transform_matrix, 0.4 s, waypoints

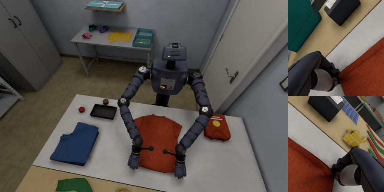R 747 -164 824, 0 -7 -100, 100 -1 0, 0, tips 14 45 124, 23 53 126, 4 45 123, -13 47 121, -28 49 109. L 750 139 825, 0 18 -98, -100 0 0, 0, tips 15 -40 125, 21 -51 126, 3 -47 125, -12 -47 122, -28 -49 109. Base. Camera 955 -86 1908, -62 -9 -78, -16 99 2
right matrix: 0.007 1.000 0.004 0.747 0.998 -0.006 -0.070 -0.164 -0.070 0.005 -0.998 0.824; gripper: 0.000; thumb: 0.014 0.045 0.124; index: 0.023 0.053 0.126; middle: 0.004 0.045 0.123; ring: -0.013 0.047 0.121; little: -0.028 0.049 0.109
left matrix: -0.002 -1.000 0.002 0.750 -0.985 0.002 0.175 0.139 -0.175 -0.002 -0.985 0.825; gripper: 0.000; thumb: 0.015 -0.040 0.125; index: 0.021 -0.051 0.126; middle: 0.003 -0.047 0.125; ring: -0.012 -0.047 0.122; little: -0.028 -0.049 0.109
base: 0.000 0.000 0.000

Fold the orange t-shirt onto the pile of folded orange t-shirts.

right matrix: 0.006 1.000 0.003 0.750 0.999 -0.006 -0.053 -0.170 -0.053 0.003 -0.999 0.819; thumb: 0.019 0.077 0.106; index: 0.018 0.030 0.116; middle: 0.005 0.040 0.120; ring: -0.013 0.047 0.122
left matrix: -0.002 -1.000 0.000 0.752 -0.990 0.002 0.140 0.144 -0.140 0.000 -0.990 0.820; thumb: 0.020 -0.075 0.107; index: 0.019 -0.030 0.116; middle: 0.005 -0.039 0.120; ring: -0.012 -0.046 0.121
